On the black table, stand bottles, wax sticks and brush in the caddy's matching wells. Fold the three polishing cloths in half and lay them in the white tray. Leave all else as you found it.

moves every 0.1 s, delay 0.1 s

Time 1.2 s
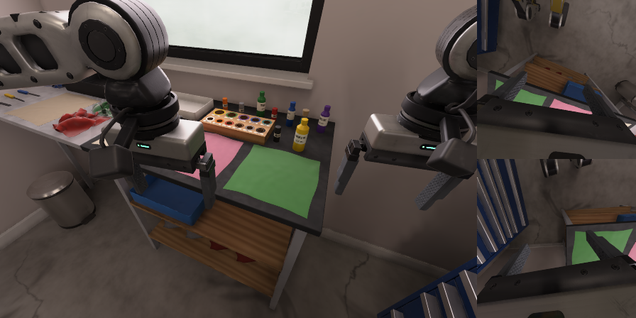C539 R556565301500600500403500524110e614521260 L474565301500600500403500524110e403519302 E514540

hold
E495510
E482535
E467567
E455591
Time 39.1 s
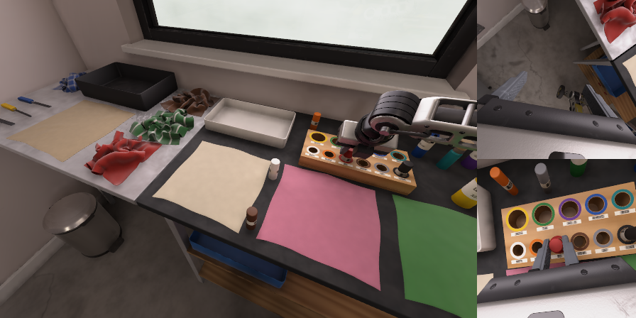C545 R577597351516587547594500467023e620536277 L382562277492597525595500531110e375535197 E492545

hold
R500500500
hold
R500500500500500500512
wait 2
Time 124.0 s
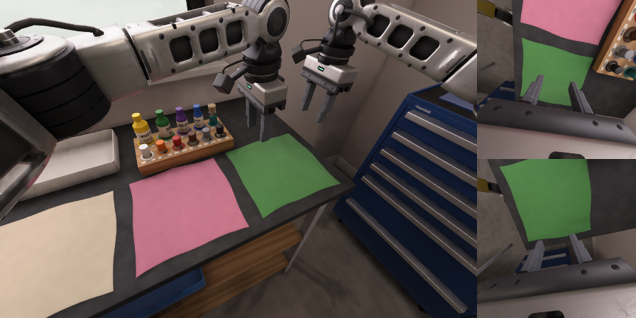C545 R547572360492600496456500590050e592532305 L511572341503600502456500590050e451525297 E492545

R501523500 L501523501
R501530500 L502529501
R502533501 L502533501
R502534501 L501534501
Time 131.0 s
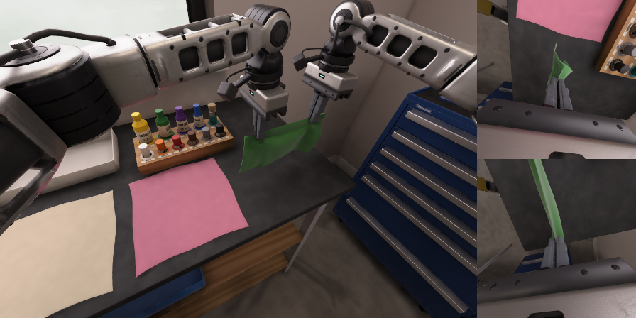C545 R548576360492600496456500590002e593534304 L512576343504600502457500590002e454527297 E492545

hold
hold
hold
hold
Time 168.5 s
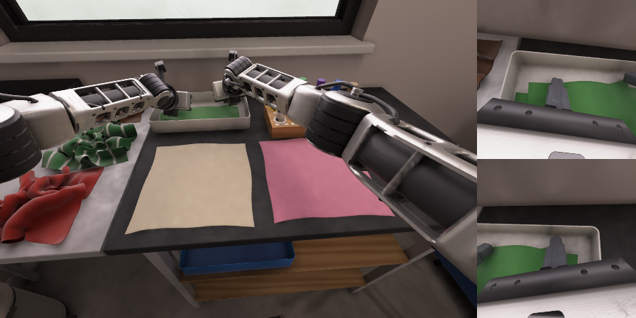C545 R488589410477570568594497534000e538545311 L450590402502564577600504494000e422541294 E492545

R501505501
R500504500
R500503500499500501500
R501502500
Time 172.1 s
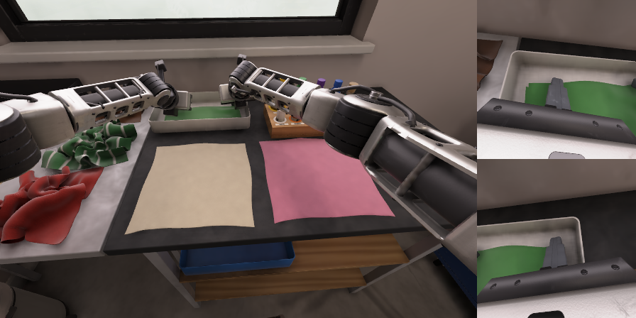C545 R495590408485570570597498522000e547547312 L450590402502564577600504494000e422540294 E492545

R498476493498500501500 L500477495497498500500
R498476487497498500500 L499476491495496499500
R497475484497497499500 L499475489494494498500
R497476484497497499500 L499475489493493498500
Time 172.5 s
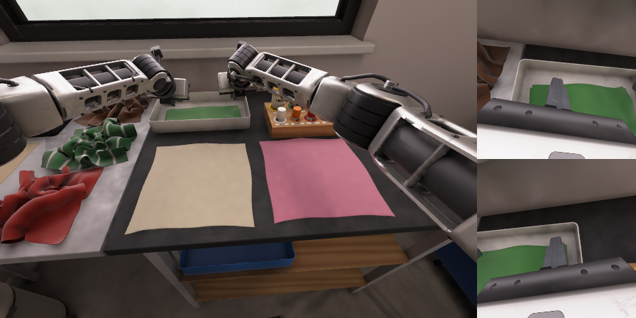C545 R494580405484571569597500522000e551543313 L450581400500567574600503497000e420535294 E492545

R497478486497497500500 L500478490494494499500
R498482488497497500500 L500482491495495499500
R499487492 L499488493496497499500
R499493495499499499500 L499492496498498499500
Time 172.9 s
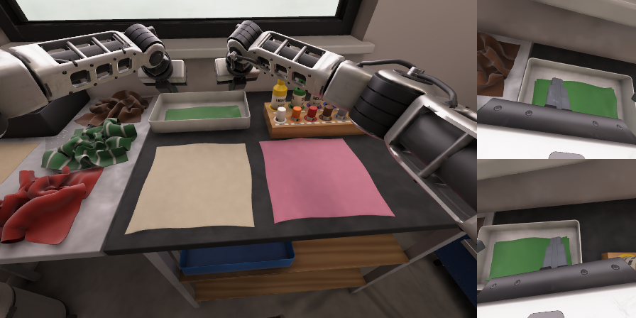C545 R493571399482574565596500527000e555538314 L450571395496573568600501506000e420528294 E492545

R499497497
R499499499 L500499500
hold
hold
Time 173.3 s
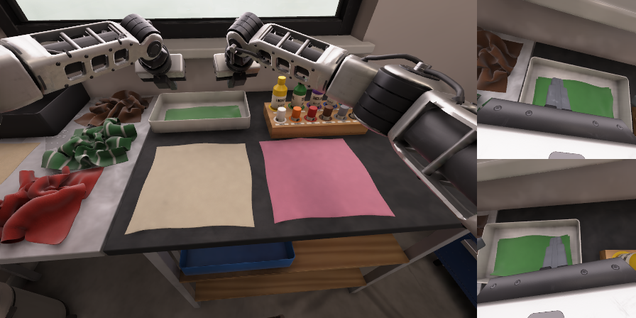C545 R493569398482575564596500527000e556537314 L450569394495575566600500507000e420527293 E492545

R501500496499499500540 L500500496499499500540
R502499489498497499540 L501499491498496500540
R504498480497494498540 L501497482496493499540
R506497471495491497513 L502496474494490498519e492487495
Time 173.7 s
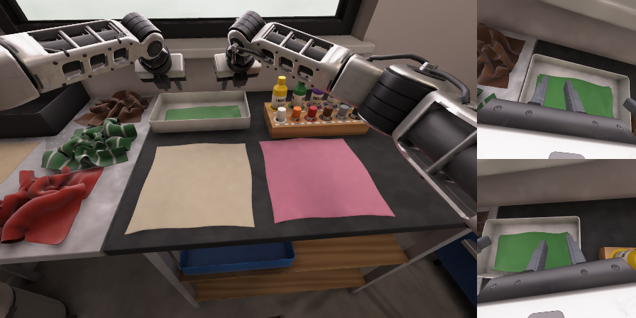C545 R494568394481576562595499530047e558537314 L450568391493576564599500511040e419527293 E492545

R507496463493489497500 L503496467493487498500
R508495458492487496500 L504495463492486497500
R509496457492487496500 L506495459491485497500
R510496457492488496500 L508496456491485497500
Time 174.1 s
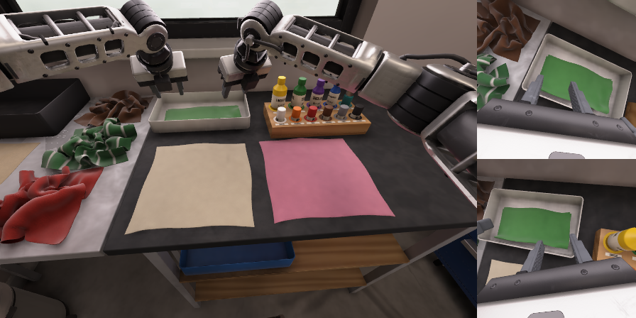C545 R497567378475583551589498546050e569537313 L451566377485583554595498530050e415521291 E492545

R514497457492488496500 L513498457491485497500
R518498459492488496500e528495491 L518499460491484497500
R523501463492488496500 L523501465491484497500
R527503467493487495500 L525504471492485496500
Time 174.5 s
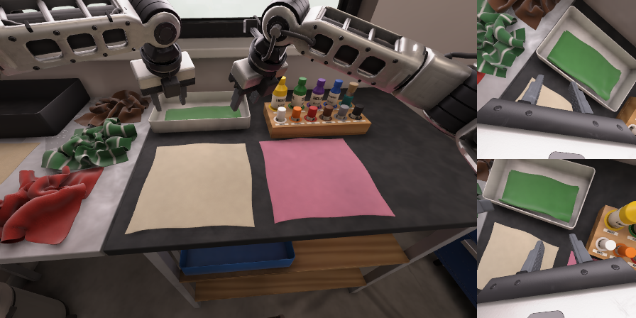C545 R504565360472589537579499561050e580535310 L458565359478589539586499551050e415518290 E492545

R527505474494486494500 L525505478494485494500e516498506
R525505481495485494500 L524505483496484494500
R526506485496485494500 L524506486496484494500
R529507487497486494500 L527508487496484493500
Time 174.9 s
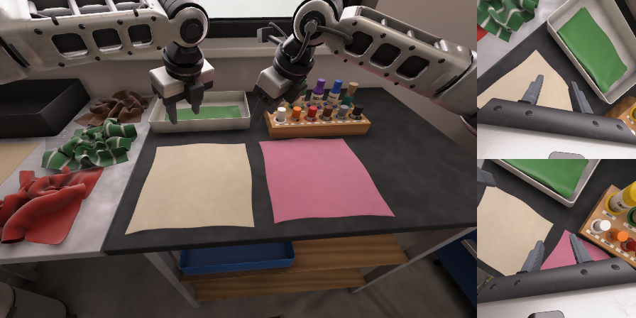C545 R515567350474593524564498577050e590535305 L468568350478594527571497570050e421517293 E492545

R534509488497486494500 L532508487497484493500
R538510487497486494500 L536509485497484494500
R541511486497485494500 L538510485497485494500
R542510487497485494500 L538511485496484493500
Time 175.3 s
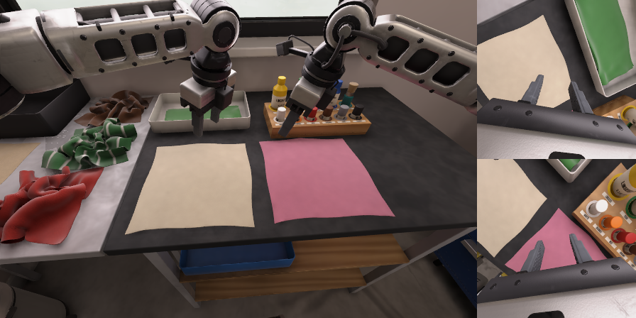C545 R530571344478596516546496589050e600536299 L483571344482597517552495585050e430520296 E492545

R541510487497486493500 L538510485496484493500e526506504
R541510487498486493500 L539509485497484493500
R542511486497486494500 L538510486497485494500
R542510487497486494500 L538510486497485493500
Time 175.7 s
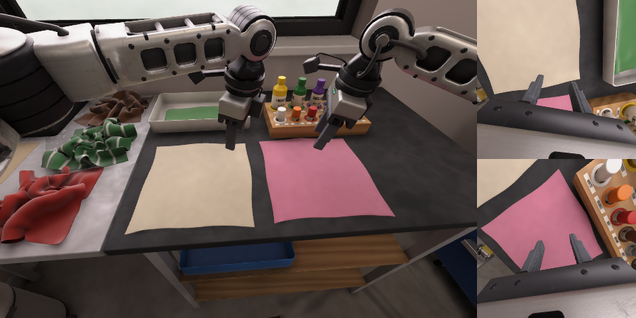C545 R549576339485599508525496597050e610537290 L499575338489599508529495596050e441523297 E492545

R541510487497485494500 L539510486497484493500
R540510487497485494500 L538509486497484493500
R534510489498487494500 L532508488497485494500
R526511492498490495500 L525510490497487495500
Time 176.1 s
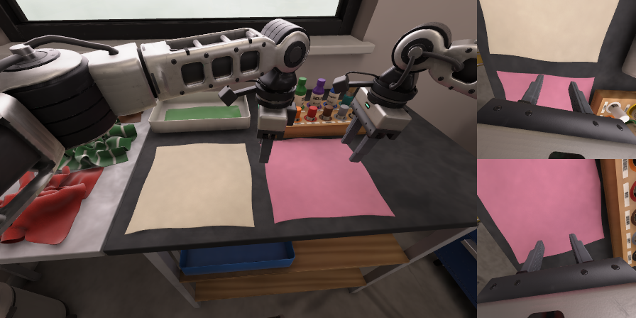C545 R566580333492600502503499600050e617537280 L516580332497600502506498600050e452528298 E492545

R517518495499494497500 L518518493498492496500e510507499
R511525497 L512525496e508510500
R505522498 L506522498
R501513500 L502515499
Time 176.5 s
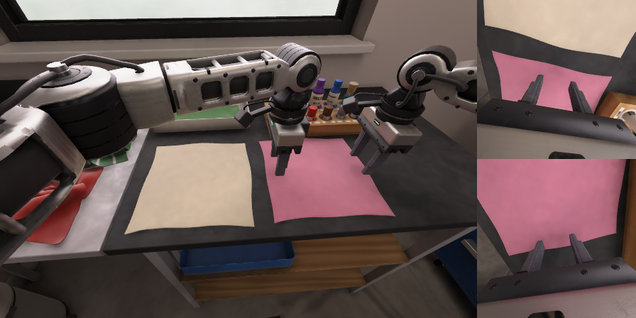C545 R573589331496600500496500600050e620538275 L523588329501600499496501600050e457532297 E492545

R499507500 L499508500
R499503501 L500504500
R500503500 L500503500
R500503500 L500503500
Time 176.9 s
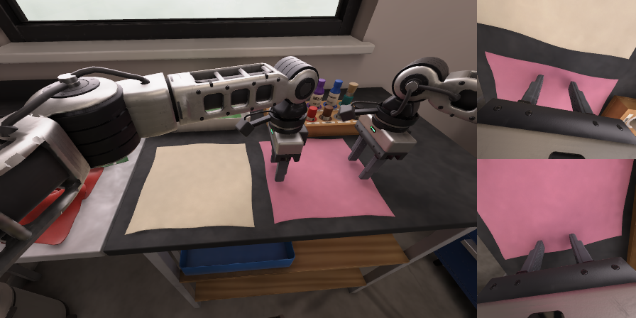C545 R573591331496600500496500600050e620538275 L523591329502600499496501600050e458535297 E492545

R500504500 L500504500
R500505500 L500505500
R500505500 L500505500
R500504500 L500504500
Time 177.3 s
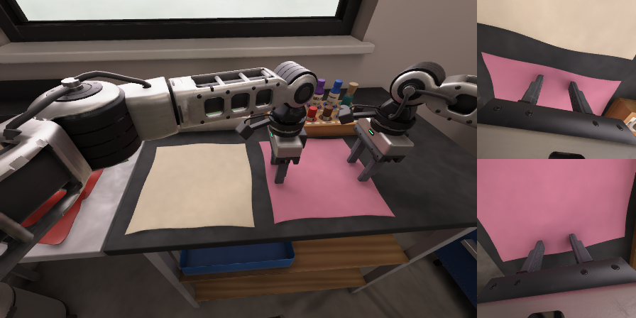C545 R573593331496600500496500600050e620539275 L523593329502600500496501600050e458536297 E492545

R500504500
L500503500
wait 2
R500504500500500500495 L500503500500500500495
hold
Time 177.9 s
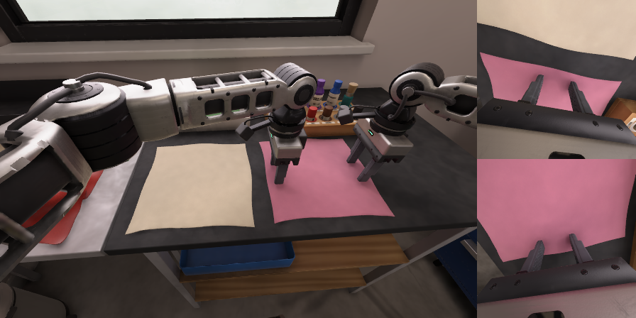C545 R573593331496600500496500600050e620539275 L523594329502600500496500600050e458536297 E492545

L500503500499500500495
R500504501500500500495
L500503501500500500495
R500504501500500501495
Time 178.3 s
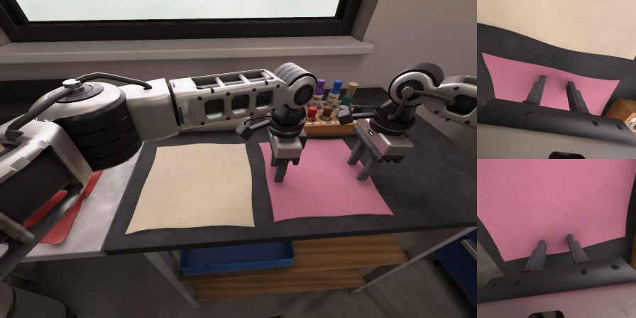C545 R573593331497600500496500600042e620539276 L523594329502600500496500600041e458536297 E492545

L500503500500500501495
R500504501500500500495
L500503500499500500495
R500504501500500500495
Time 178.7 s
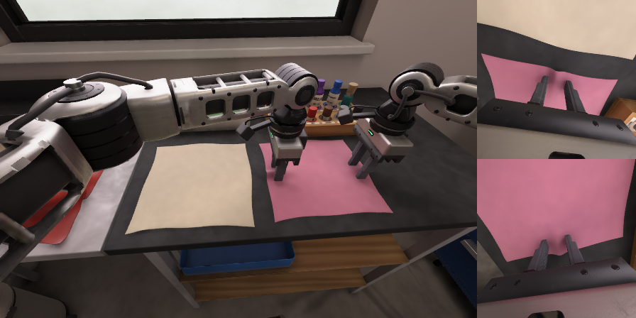C545 R573593331496600500496500600034e620539276 L523594329501600501496499600032e458536297 E492545

L499503501500500500495
R500504501500500501495 L499503500500500500500
L500503500499500500495
R500504500500500500495
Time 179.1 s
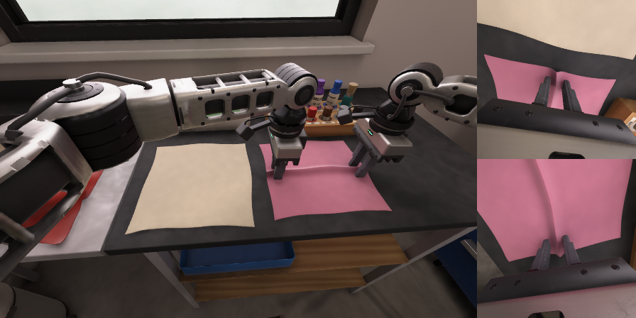C545 R573593331496600500496500600025e620539276 L523594329501600501496499600024e458536297 E492545

L500503500500500500495
R500504501500500500495
L500503500499500500495
R501504501500500501495
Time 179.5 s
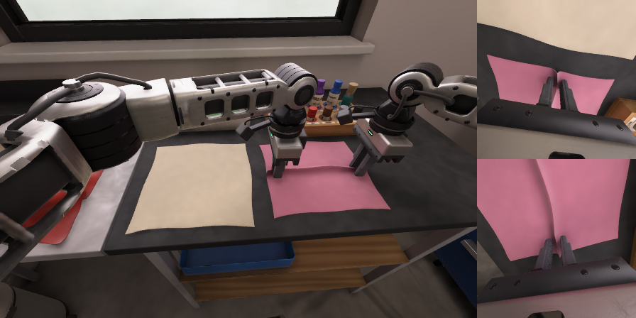C545 R573593331497600500496500600017e620539276 L523594329502600501496499600015e458536297 E492545

L500503500500500500497
R501504500500500500496
L500503500499500500497
R500504501500500500497
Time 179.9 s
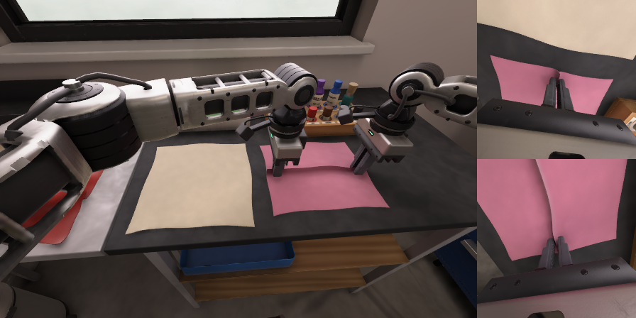C545 R573593331496600500496500600009e620539276 L523594329502600501496499600005e458536297 E492545

hold
R500504501500500500497
hold
L500503500500500500504
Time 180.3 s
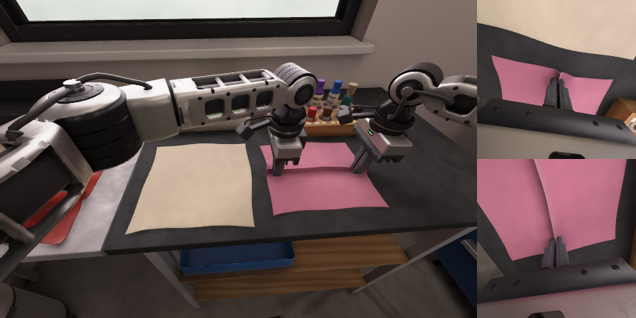C545 R573593331497600500496500600002e620539276 L523594329502600500496500600003e458536297 E492545

R501504500500500500504
hold
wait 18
R500502500 L500501500
R500500500 L500499500
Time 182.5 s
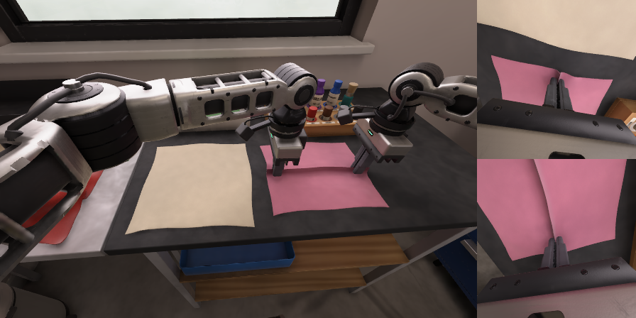C545 R573593331497600500496500600003e620539275 L523594329502600500496500600003e458536297 E492545

R501497500 L500496500
R501493500 L500492500
R500488500 L500488500
R500484500 L499485501
